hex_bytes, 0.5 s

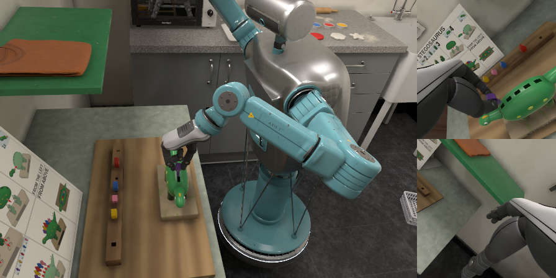R -88 373 1074, 0 100 0, -97 0 -25, 96, tips 15 -12 123, 21 106 124, 4 106 125. L -29 558 569, -1 100 0, 98 1 22, 1, tips 15 -35 124, 16 -56 125, 6 -44 64. Base. Camera 720, 5 63 77, 100 -8 0

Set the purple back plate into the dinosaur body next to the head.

8008008008008008000008008008008008008008008008007F181182D7F981B800FFF800800800800800800800800800800800800
